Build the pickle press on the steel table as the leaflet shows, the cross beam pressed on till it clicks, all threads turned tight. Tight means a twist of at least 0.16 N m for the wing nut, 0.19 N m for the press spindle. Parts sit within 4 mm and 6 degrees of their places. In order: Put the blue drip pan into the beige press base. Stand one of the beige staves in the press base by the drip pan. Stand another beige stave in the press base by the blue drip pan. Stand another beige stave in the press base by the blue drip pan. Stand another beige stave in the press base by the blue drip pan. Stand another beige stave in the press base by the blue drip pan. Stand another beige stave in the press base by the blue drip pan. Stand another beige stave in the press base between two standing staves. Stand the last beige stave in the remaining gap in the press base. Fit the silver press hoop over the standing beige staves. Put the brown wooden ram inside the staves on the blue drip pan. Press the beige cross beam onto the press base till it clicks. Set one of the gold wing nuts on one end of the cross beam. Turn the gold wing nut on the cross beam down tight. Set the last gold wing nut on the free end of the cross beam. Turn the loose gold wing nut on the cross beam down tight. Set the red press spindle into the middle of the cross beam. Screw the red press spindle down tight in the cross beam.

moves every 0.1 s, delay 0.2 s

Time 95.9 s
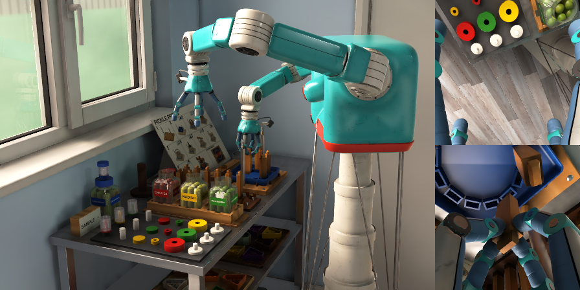C516 R524651760496600492460491409009t500488619i516500621m500511620r485500621e575582816 L483594654501600500505500600126t500573623i573500623m500427623r427500623e517528591

R501505499
R500506499
R500506500
R500508500
R501510499
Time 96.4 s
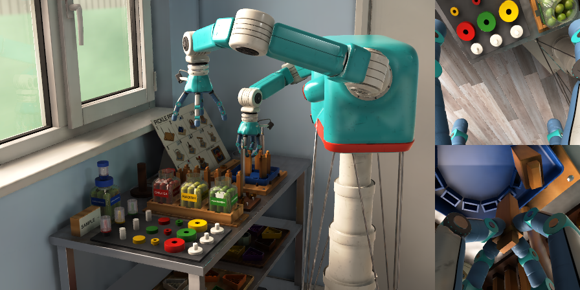C516 R524654760496600491459490409009t500488619i516500621m500511620r485500621e575584815 L483594654501600500505500600126t500573623i573500623m500427623r427500623e517528591

R501507499i462501466r537501468
Ri462501466r537501468
Ri462501466r537501468
Ri462501466r537501468
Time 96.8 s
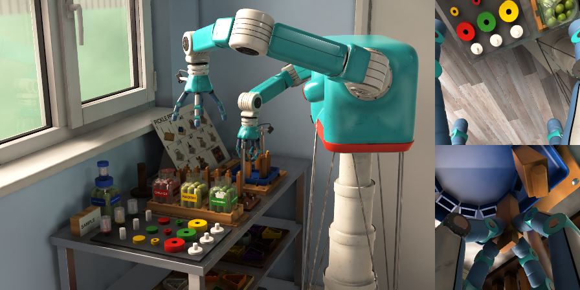C516 R524658760496600491459491409009t500488619i516500621m500511620r485500621e575586814 L483594654501600500505500600126t500573623i573500623m500427623r427500623e517528591

Rt500516490i469501477m500472479r530501478
Rt500506497i488501494m500489494r512501494
Rt500499500i501500500m500501500r499500500
Rt500498500i502500500m500502500r498500500
Rt500498500i502500500m500502500r498500500
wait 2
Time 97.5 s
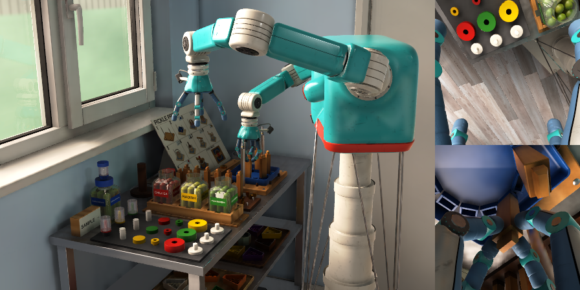C516 R524658760496600491459491409014t500485620i518500622m500513621r482500622e575586814 L483594654501600500505500600126t500573623i573500623m500427623r427500623e517528591

hold
R500499499499500500500m500502500
R501499500494500502500
R501498501489500505500
R501492501492500504500
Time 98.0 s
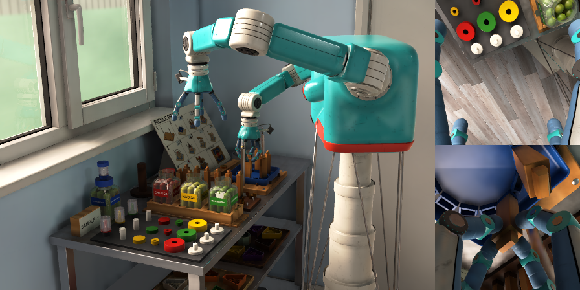C516 R524658760495599487459486410015t500485620i519500622m500514621r482500622e577585815 L483594654501600500505500600126t500573623i573500623m500427623r427500623e517528591

R501486501
R500481500m500499500
R497479500500498500500t500498501i501500500m500503501r499500500
R478482505502489500500t500496502i502500501m500505502r498500501
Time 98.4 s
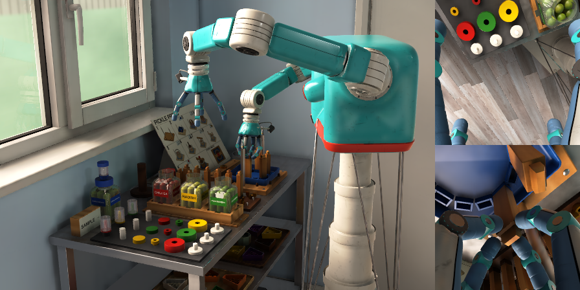C516 R524653760492598480460478411016t500485620i519500622m500515621r482500622e580581818 L483594654501600500505500600126t500573623i573500623m500427623r427500623e517528591

R457488508503478499500t500495502i503500501m500506502r497500501
R444494505504469498500t500495502r497500501
R442497499505465499500m500503501
R446499491505464501500
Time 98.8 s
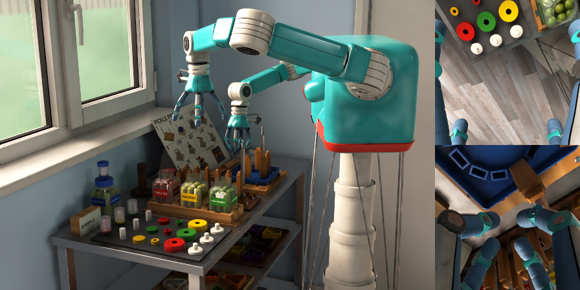C516 R507648762498598482487482402026t500480622i521500623m500520623r479500623e567581813 L483594654501600500505500600126t500573623i573500623m500427623r427500623e517528591

R452500484505464501500
R456500475505463502500m500501500
R460501467505463503500
R467501459505463503500
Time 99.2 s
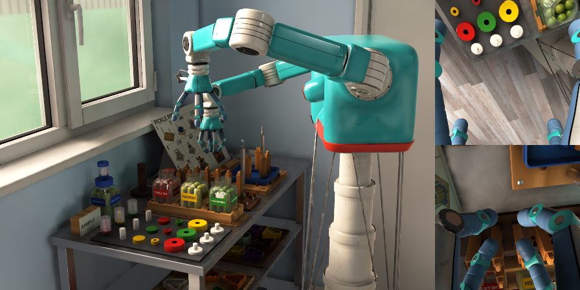C516 R485648755505599490541489409030t500478623i522500623m500522623r478500623e545584797 L483594654500600500505500600126t500573623i573500623m500427623r427500623e517528591

R473501453504464504500
R480500452503468504500
R486500455502474504500
R492500467501482503500
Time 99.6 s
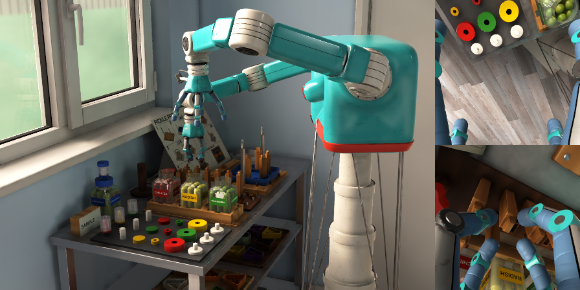C516 R473649736503600499582497442030t500478623i522500623m500522623r478500623e531585777 L483594654501600500505500600126t500573623i573500623m500427623r427500623e517528591

R497499480500489502500
R499499491500495501500
hold
hold
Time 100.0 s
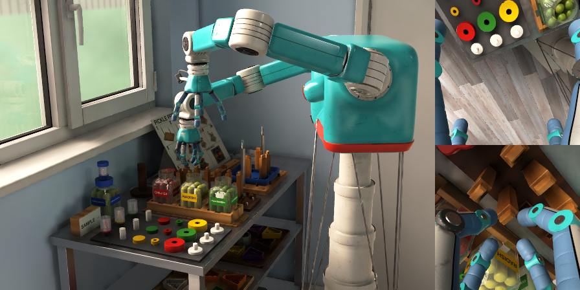C516 R470649726500600500591500459030t500478623i522500623m500522623r478500623e528585769 L483594654501600500505500600126t500573623i573500623m500427623r427500623e517528591

R501498500
hold
hold
R501498501
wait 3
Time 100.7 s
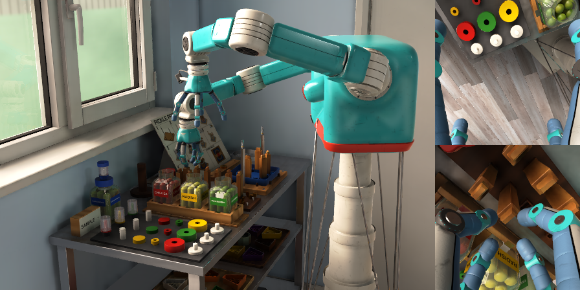C516 R470649726500600500591500459030t500478623i522500623m500522623r478500623e528585769 L483594654501600500505500600126t500573623i573500623m500427623r427500623e517528591

R501506500e500500499
R501513499
R501517499
R502518499
R502515499
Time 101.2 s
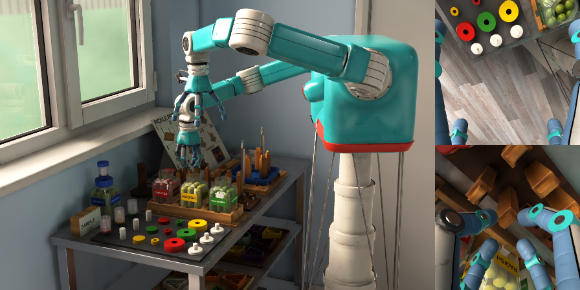C516 R470653726500600500591500459030t500478623i522500623m500522623r478500623e528586768 L483594654501600500505500600126t500573623i573500623m500427623r427500623e517528591

R501510500499499501500t500504500i496500500m500496500r504500500
R501504501t500505500m500495500
Rt500505500i495500500m500495500r505500500
Ri497500500r503500500
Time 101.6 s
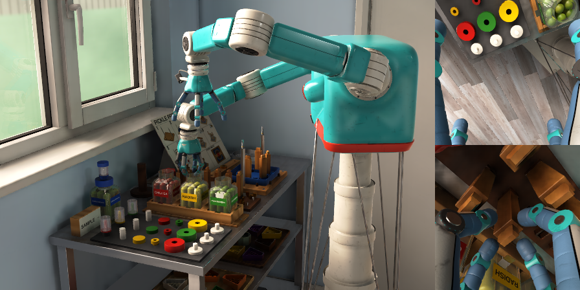C516 R470660726499600499591500460027t500480623i520500623m500521623r480500623e528589767 L483594654501600500505500600126t500573623i573500623m500427623r427500623e517528591

Rt500508497i488500495m500488495r512500495
Rt500516491i476500486m500477486r524500486
Rt500520487i470500479m500472480r530500479
R501498500t500512492i478500486m500483489r522500486
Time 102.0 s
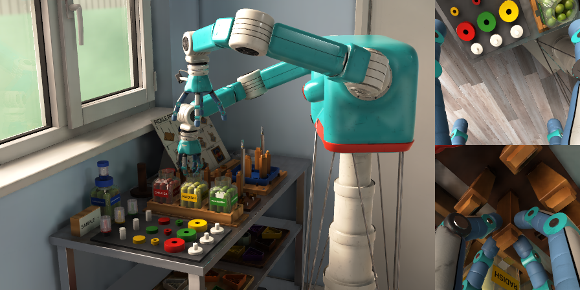C516 R470660726499600499591500460012t500487622i516500623m500513621r484500623e529589767 L483594654501600500505500600126t500573623i573500623m500427623r427500623e517528591

R501492500t500511493i479500487m500485491r521500487
R501485500t500513492i476500485m500482489r524500485
R500481500t500515490i474500482m500480486r526500482
R501479500t500516490i473500482m500479486r527500482
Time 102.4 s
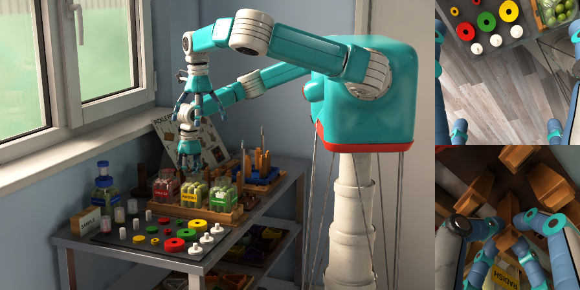C516 R470658726499600499591500460010t500488621i516500622m500511620r484500622e528588768 L483594654501600500505500600126t500573623i573500623m500427623r427500623e517528591

R501470500
R501460501500501500500i472500481m500478485r528500481
R506453506500502500500
R514453515500504500500
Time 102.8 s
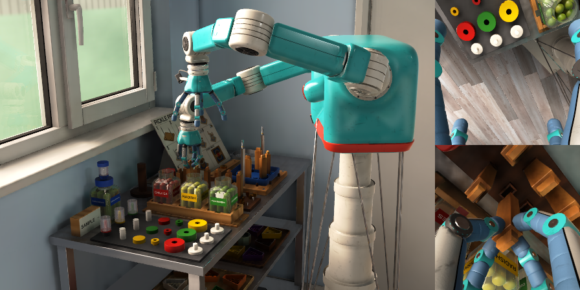C516 R470647726499600499591501460010t500488621i516500622m500511620r484500622e527582772 L483594654501600500505500600126t500573623i573500623m500427623r427500623e517528591

R525468527500507499500
R533488537500510499500
R536504541500511500500e530498544
R537512542500511500500
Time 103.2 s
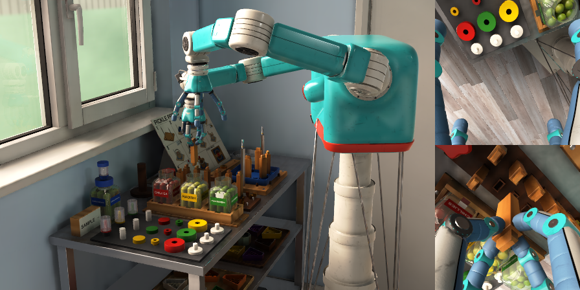C516 R478632735499600499588500452010t500488621i516500622m500511620r485500622e534577787 L483594654501600500505500600126t500573623i573500623m500427623r427500623e517528591

R537516541500511499500
R537517541500511499500
R537518541500510500500
R536517541500510500500
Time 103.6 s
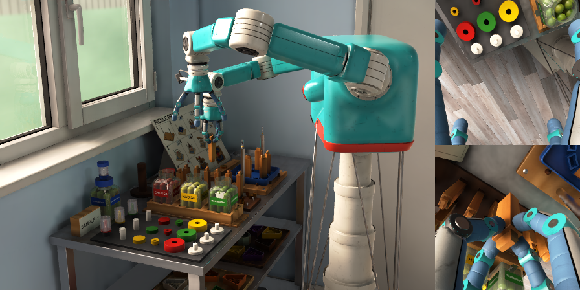C516 R494637753499600499578500438010t500488621i516500622m500511620r485500622e550576804 L483594654501600500505500600126t500573623i573500623m500427623r427500623e517528591

R536517541501511499500
R536517540501511499500i472499481m500479486r528499481
R532515535500509500500
R526511529500507500500
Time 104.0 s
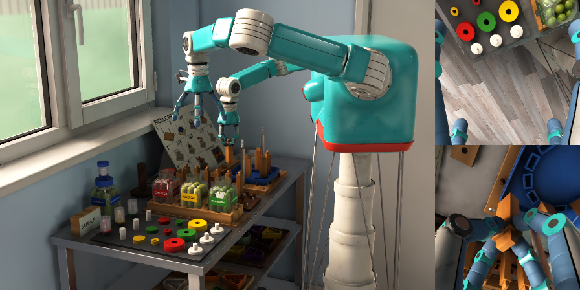C516 R510646771500600500567500426010t500488621i516500622m500511620r485500622e567573815 L483594654501600500505500600126t500573623i573500623m500427623r427500623e517528591

R519507521500505500500
R512504513500503500500
R505501506
R502500501
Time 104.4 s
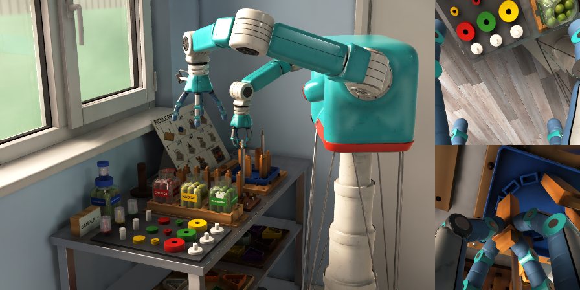C516 R520651782500600500560500420010t500488621i516500622m500511620r485500622e577569819 L483594654501600500505500600126t500573623i573500623m500427623r427500623e517528591

hold
hold
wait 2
R500501500500501501500
R500504499500501502500
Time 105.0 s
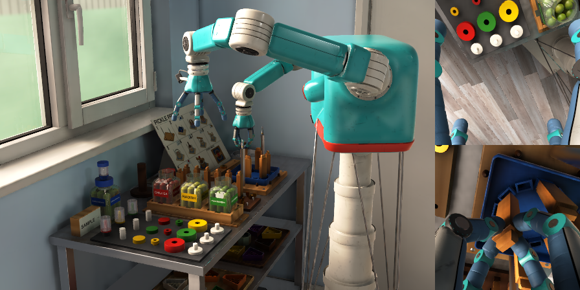C516 R520651783500600500559500419010t500488621i516500622m500511620r485500622e577569819 L483594654501600500505500600126t500573623i573500623m500427623r427500623e517528591

R501505499
R501506500
R501509500
R501510500
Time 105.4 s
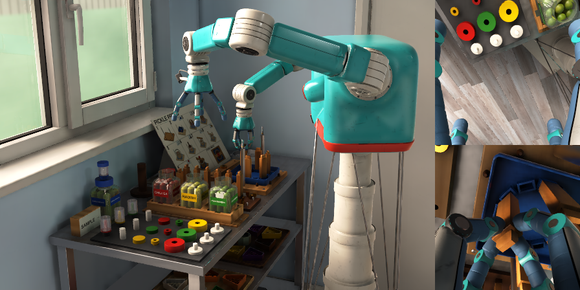C516 R520654783498600500559501419010t500488621i516500622m500511620r485500622e577571819 L483594654501600500505500600126t500573623i573500623m500427623r427500623e517528591

R501506500t500515490i472499480r528499480
Ri472499480r528499480
R500499500i472499480r528499480
Rt500516490i471499480r529499480
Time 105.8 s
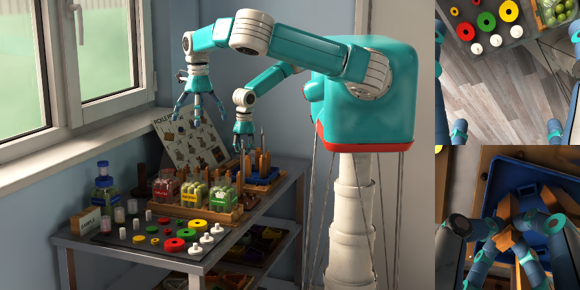C516 R520657783498600500559501419010t500488621i516500622m500511620r485500622e577573818 L483594654501600500505500600126t500573623i573500623m500427623r427500623e517528591

Rt500512493i477499486m500483490r523499486
Rt500504498i491500496m500494497r509500496
Rt500499500i501500500m500501500r499500500
Rt500498500i502500500m500502500r498500500
Rt500497500i503500500m500503500r497500500
Rt500497500m500503500
Ri502500500
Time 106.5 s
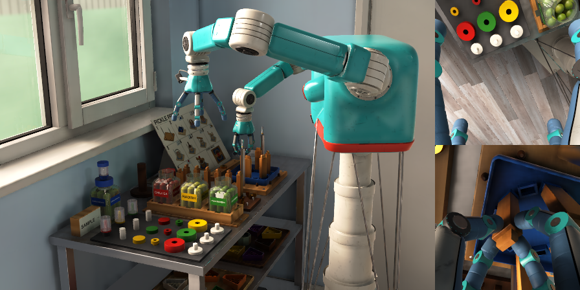C516 R520657783498600500559501419015t500485622i519500622m500514621r482500623e577573818 L483594654501600500505500600126t500573623i573500623m500427623r427500623e517528591

Rt500497500m500504501r498500500
R501498500t500496501i502500500m500505501
R501493500t500496501m500505501r498500500
R501487500t500497501m500504501
R500480500i501500501m500502501r499500501
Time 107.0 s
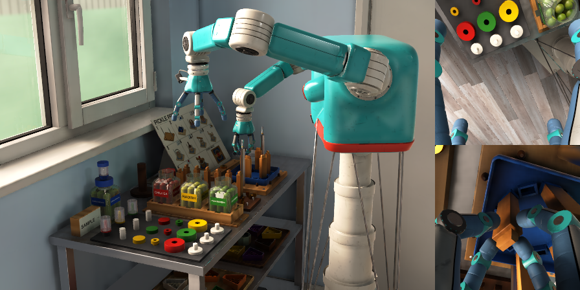C516 R520657783498600500559501419025t500480622i521500622m500519622r479500622e577572819 L483594654501600500505500600126t500573623i573500623m500427623r427500623e517528591

R498476498500501500500
R487475487500507500500m500501501
R473476475500514500500
R462486466500519500500
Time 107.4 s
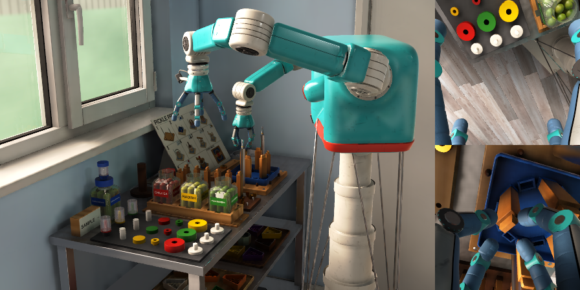C516 R519648782498600500557501418030t500478623i522500623m500522623r478500623e575569819 L483594654501600500505500600126t500573623i573500623m500427623r427500623e517528591

R455496460500523500500
R453502458500524500500
R453502457500524500500
R453501457500524500500
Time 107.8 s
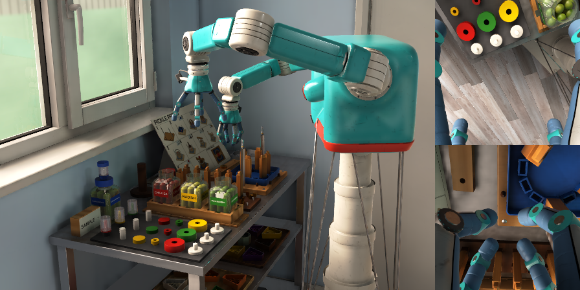C516 R502644767499600500530501405030t500478623i522500623m500522623r478500623e557579808 L483594654501600500505500600126t500573623i573500623m500427623r427500623e517528591

R453501458500525500500
R453502458500525500500
R454502459500524501500
R458502462500522501500
